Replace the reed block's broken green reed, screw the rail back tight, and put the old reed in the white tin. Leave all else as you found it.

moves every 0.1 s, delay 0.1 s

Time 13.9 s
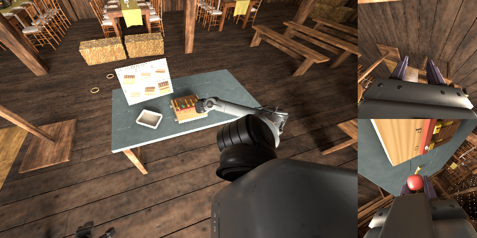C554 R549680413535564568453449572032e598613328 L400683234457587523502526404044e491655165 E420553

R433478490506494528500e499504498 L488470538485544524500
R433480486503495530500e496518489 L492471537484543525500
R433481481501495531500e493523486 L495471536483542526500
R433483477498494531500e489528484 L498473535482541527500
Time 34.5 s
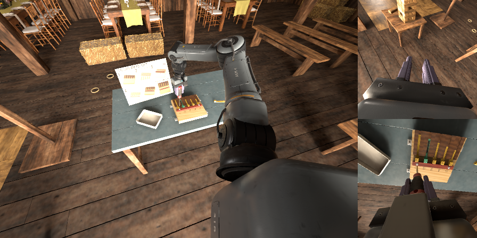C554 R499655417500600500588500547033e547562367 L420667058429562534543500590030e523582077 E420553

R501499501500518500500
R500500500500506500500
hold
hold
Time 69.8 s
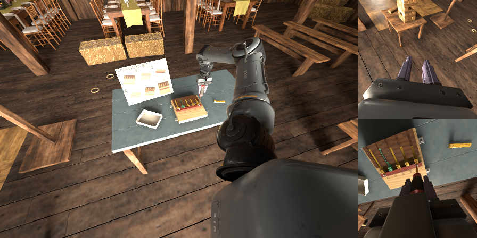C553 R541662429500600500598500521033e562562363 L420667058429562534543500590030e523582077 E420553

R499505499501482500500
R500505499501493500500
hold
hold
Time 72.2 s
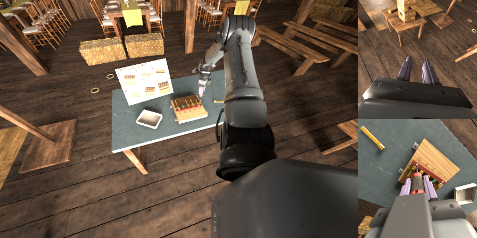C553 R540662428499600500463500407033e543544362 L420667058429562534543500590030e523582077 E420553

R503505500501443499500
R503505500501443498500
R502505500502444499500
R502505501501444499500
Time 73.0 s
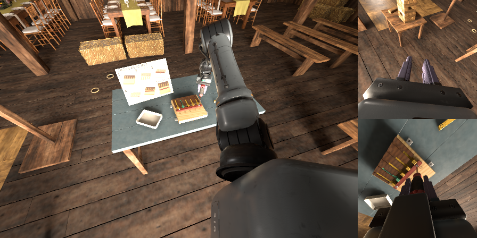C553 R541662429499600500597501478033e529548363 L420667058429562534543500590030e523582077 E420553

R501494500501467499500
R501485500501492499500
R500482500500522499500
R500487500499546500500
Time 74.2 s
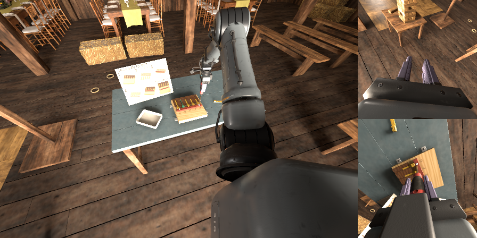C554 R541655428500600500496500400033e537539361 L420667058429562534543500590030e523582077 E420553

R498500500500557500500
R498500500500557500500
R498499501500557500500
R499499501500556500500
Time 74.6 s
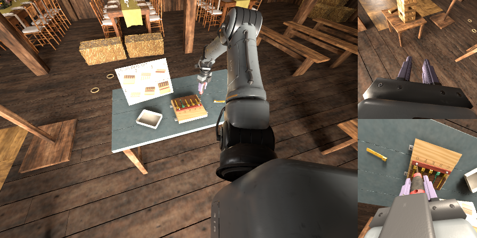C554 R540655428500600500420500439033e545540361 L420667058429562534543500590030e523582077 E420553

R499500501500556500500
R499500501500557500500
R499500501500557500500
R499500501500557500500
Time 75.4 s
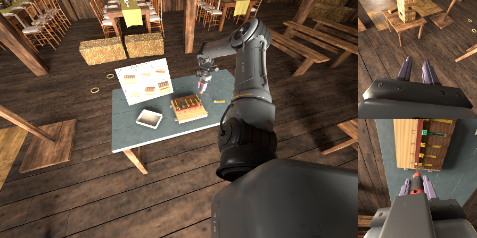C554 R540655429500600501455499589033e557548362 L420667058429562534543500590030e523582077 E420553

R501500501500557500500
R500500501500557500500
R501499501500557500500
R501500501500557500500
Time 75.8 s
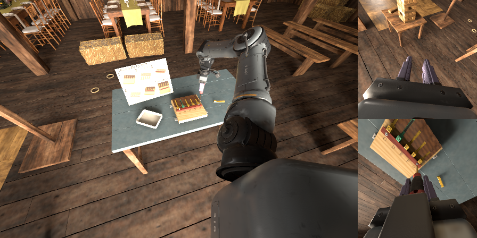C554 R540655429500600500539500592033e561554362 L420667058429562534543500590030e523582077 E420553

R501500500500557500500
R502500500500555500500
R501499500500546500500
R500500499500534500500
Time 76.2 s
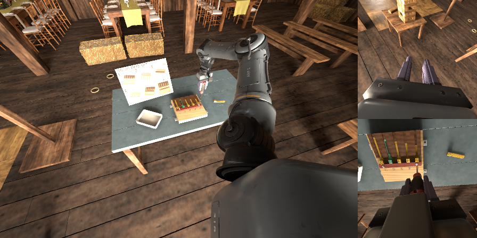C554 R541655429500600501595500532033e564558363 L420667058429562534543500590030e523582077 E420553

R500500500500518501500
R501500500500506501500
R501499500500501500500
hold
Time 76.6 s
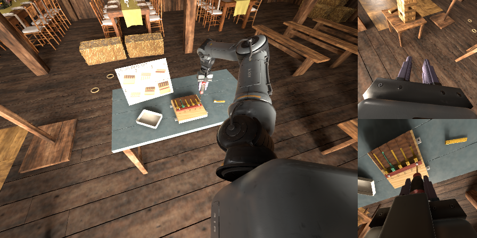C554 R541655429500600501600500508033e565560363 L420667058429562534543500590030e523582077 E420553

hold
hold
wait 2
R499511501
R499520501500498500500
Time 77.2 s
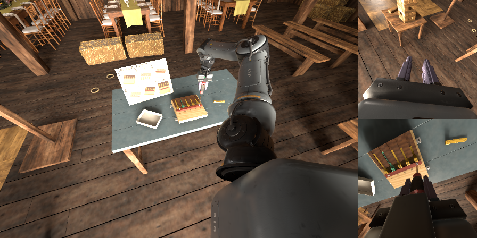C554 R541656429500600501600500509033e565560363 L420667058429562534543500590030e523582077 E420553

R499518500
R499512500500494500500
R499506501500475500500
R498505500501455500500
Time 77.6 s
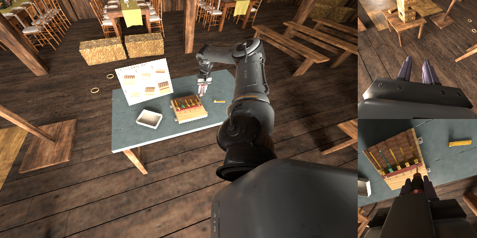C553 R540662429500600500598500519033e563563364 L420668058429562534543500590030e523582077 E420553

R498505499501446500500
R498505498501444500500
R498505498501444500500
R498505498501444500500
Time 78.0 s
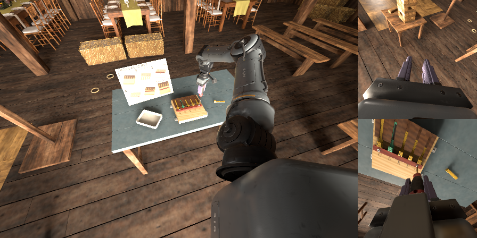C553 R540662429499600500555501584033e561560364 L420668058429562534543500590030e523582077 E420553

R499505498501444499500
R499505497501444500500
R500505497501444500500
R500505497501444500500
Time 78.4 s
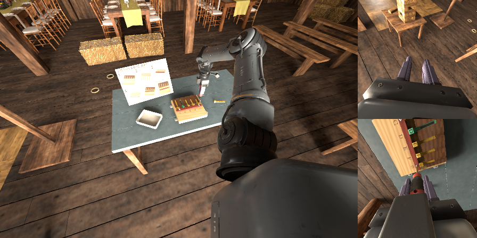C553 R540662429499600499474501597033e558555363 L420667058429562534543500590030e523582077 E420553

R500505497501444499500
R500505497502444499500
R501505498501444500500
R502505498501444500500
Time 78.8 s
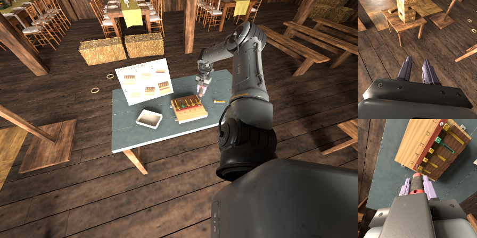C553 R540662428500600500411500545033e555550363 L420667058429562534543500590030e523582077 E420553

R502505498501444500500
R502505498501444499500
R502505498501444499500
R502505499501444499500
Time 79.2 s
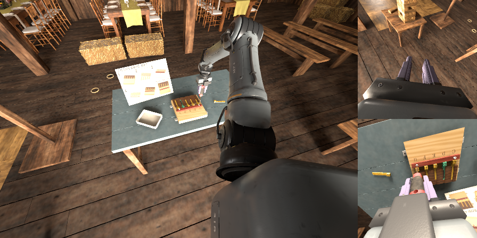C553 R540662428499600500407499462033e550546363 L420667058429562534543500590030e523582077 E420553

R502505499501445499500
R502505499501445499500
R502505500501444499500
R502505500501444499500
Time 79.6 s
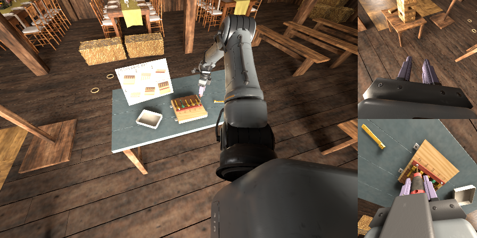C553 R541662428499600500466499406033e543544362 L420667058429562534543500590030e523582077 E420553

R502505500501444499500
R502505501501444499500
R501505501501444499500
R501504501502445499500
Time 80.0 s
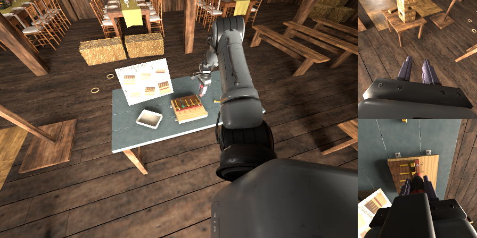C553 R541662429499600499549500413033e536545363 L420667058429562534543500590030e523582077 E420553

R500504501502445499500
R500504501501444499500
R499504500501444500500
R499503500501449500500
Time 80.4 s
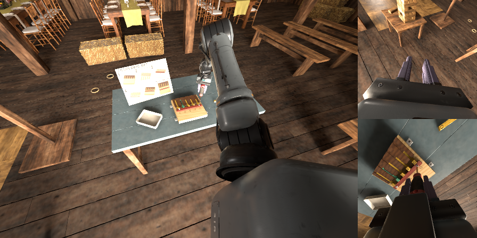C553 R541661429499600500598501478033e529548363 L420667058429562534543500590030e523582077 E420553

R499494500501468499500
R500485500500492499500
R501482500500522499500
R501487500500546500500
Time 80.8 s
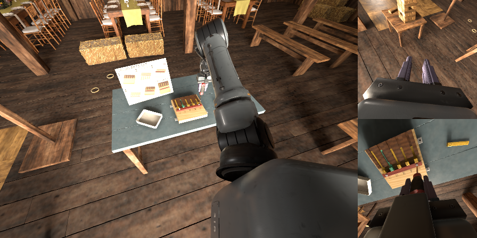C554 R541657429500600500600500510033e525548363 L420667058429562534543500590030e523582077 E420553

R501494499500555500500
R501499498500556500500
R500500498500557500500
R500500498500557500500
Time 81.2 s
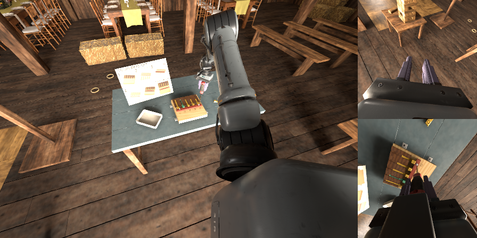C554 R541655429500600500574500433033e530542361 L420667058429562534543500590030e523582077 E420553

R500499499500556500500
R500499499500557500500
R499500498500557500500
R499500498500556500500
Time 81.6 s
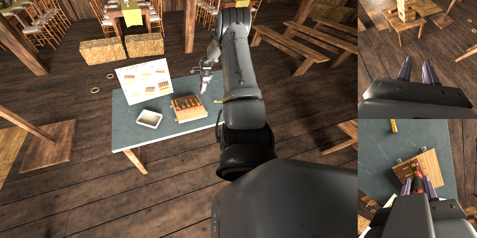C554 R541655428500600500495500400033e538539361 L420667058429562534543500590030e523582077 E420553

R499500499500557500500
R498500500500557500500
R498500500500557500500
R498500500500557500500
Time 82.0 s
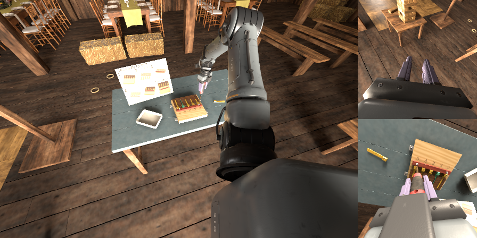C554 R540655427500600500420500440033e545540361 L420667058429562534543500590030e523582077 E420553

R498500500500556500500
R498499501500556500500
R498500501500557500500
R499500501500557500500
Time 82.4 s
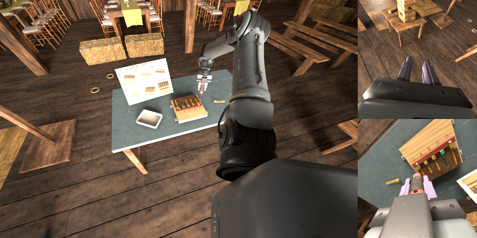C554 R540655428500600500402500522033e552543361 L420667058429562534543500590030e523582077 E420553

R499500501500557500500
R499500502499557500500
R500500502499557500500
R500500502500557500500
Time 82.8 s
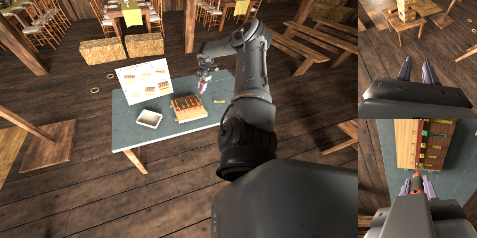C554 R539655428500600500455500589033e558548362 L420667058429562534543500590030e523582077 E420553

R501500502500557499500
R500500502499557500500
R500499501500556500500
R502500501500556500500
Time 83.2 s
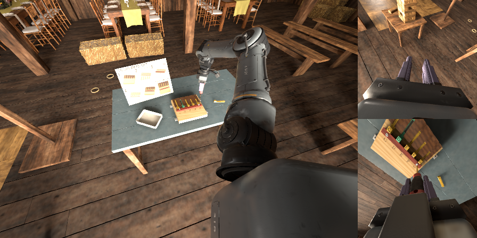C554 R539655429500600500540500592033e561554363 L420667058429562534543500590030e523582077 E420553

R502500501500557500500
R501500500500555500500
R501500500500546500500
R502499500500534500500
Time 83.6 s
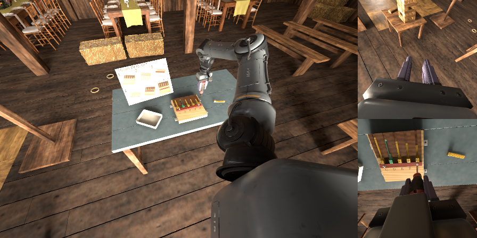C554 R540655429500600500595500532033e563559363 L420667058429562534543500590030e523582077 E420553

R501499500500518500500
R500500500500506500500
hold
hold
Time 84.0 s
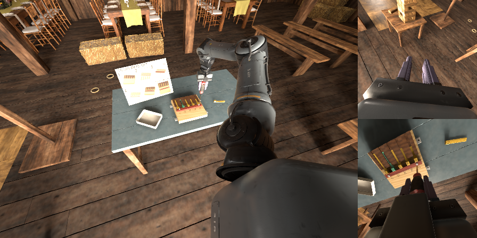C554 R540655429500600500600500508033e564560363 L420667058429562534543500590030e523582077 E420553

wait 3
R500510501
R500519501500498500500
R499518500
R499512501500494501500
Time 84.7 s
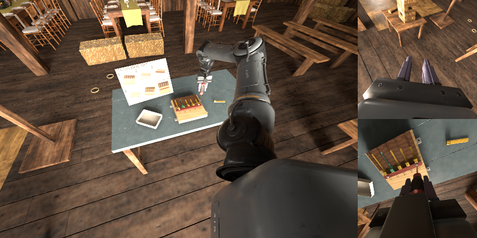C554 R541659429500600500600500510033e563562363 L420667058429562534543500590030e523582077 E420553

R499505501500475501500
R498504500501455500500
R497504498501446500500
R498504498501444500500
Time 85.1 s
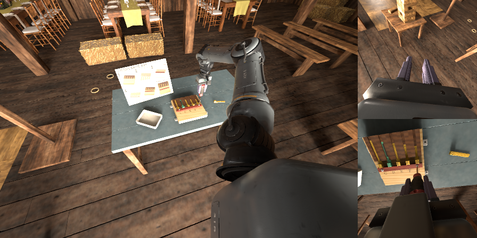C553 R540662430499600500590501545033e562562364 L420668058429562534543500590030e523582077 E420553

R498504497501444500500
R498504497501444499500
R499504497501444499500
R500504497501444499500
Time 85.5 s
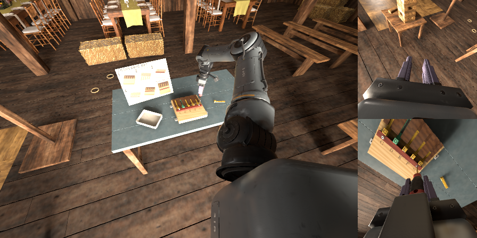C553 R539661429499600500526500596032e560558364 L420667058429562534543500590030e523582077 E420553

R500504497501444500500
R501504497501444499500
R501504497501444499500
R501504498501444499500
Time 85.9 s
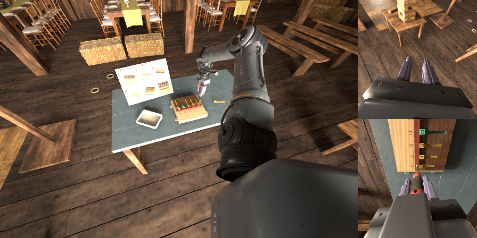C554 R539661428499600499445500584032e557553363 L420667058429562534543500590030e523582077 E420553

R502504498501444500500
R502504498501444500500
R502504498501444500500
R502504498501444500500
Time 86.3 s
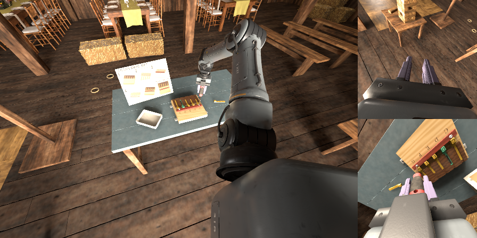C554 R540661428499600499401499515032e553548363 L420667058429562534543500590030e523582077 E420553

R502504499501444500500
R502504499501444499500
R502504500501444499500
R502504500501445500500
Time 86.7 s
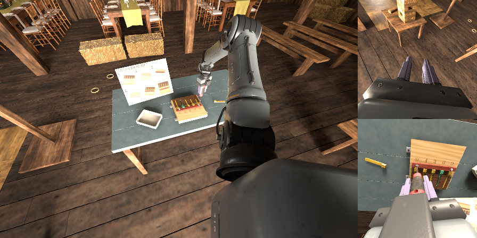C554 R541661428499600499424499435032e547545362 L420667058429562534543500590030e523582077 E420553

R502504500501445500500
R501504501501444499500
R501504501501444499500
R501504501501444499500
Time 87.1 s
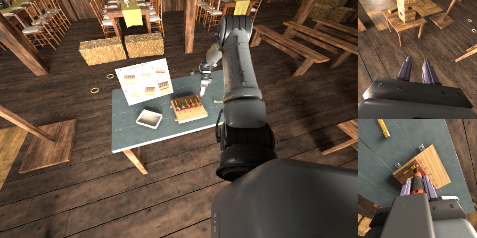C554 R541661428499600499497499400032e540544363 L420667058429562534543500590030e523582077 E420553

R501504501501444500500
R500504501501445500500
R499504501501445500500
R499504501501444499500
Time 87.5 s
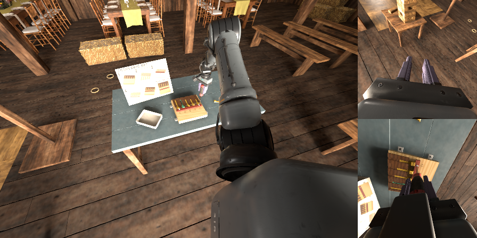C554 R541661429499600499573500431032e533546363 L420667058429562534543500590030e523582077 E420553

R499504500501444500500
R499502500501448500500
R499493499501468499500
R500484499500493499500
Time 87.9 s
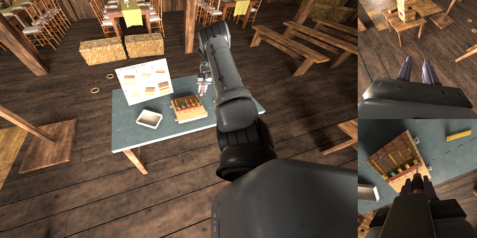C554 R541661430499600500600501507032e527550364 L420667058429562534543500590030e523582077 E420553

R500482501500522499500
R502487500500545500500
R501494499500555500500
R501499498500557500500
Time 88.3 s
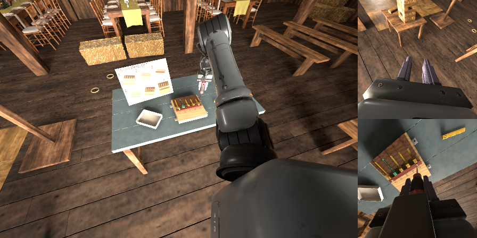C554 R541655429500600500598500481032e527544362 L420667058429562534543500590030e523582077 E420553

R501500498500557500500
R501500498500556500500
R500500498500556500500
R499500498500557500500
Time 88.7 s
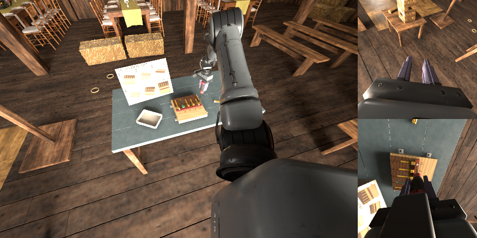C554 R541655429500600500548500412032e534540361 L420667058429562534543500590030e523582077 E420553

R499500498500557500500
R499500498500557500500
R499500499500557500500
R498499499500557500500
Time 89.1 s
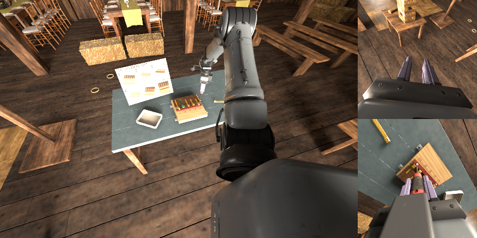C554 R541655428500600500463500407032e542539360 L420667058429562534543500590030e523582077 E420553

R498499499500557500500
R498500500500556500500
R498500500500556500500
R498500501500557500500
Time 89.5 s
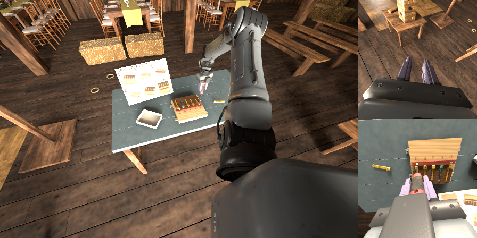C554 R540655427500600500405500468032e549541361 L420667058429562534543500590030e523582077 E420553

R498500501500557500500
R498500501499557500500
R498499502499557500500
R498500502500557500500
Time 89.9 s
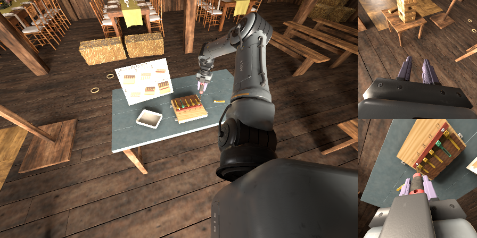C554 R540655428500600500415500553032e556545361 L420667058429562534543500590030e523582077 E420553

R499500502500556499500
R500500502499557500500
R501499502500557500500
R501500502500556500500
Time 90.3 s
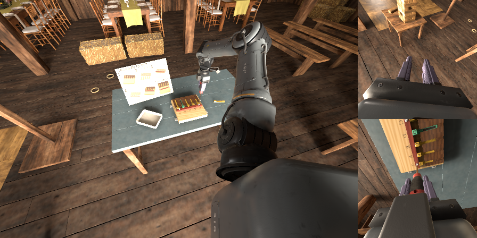C554 R539655429500600500486500599032e560551362 L420667058429562534543500590030e523582077 E420553

R501500502500556500500
R501500502499557500500
R502500501499557500500
R502500501500555500500
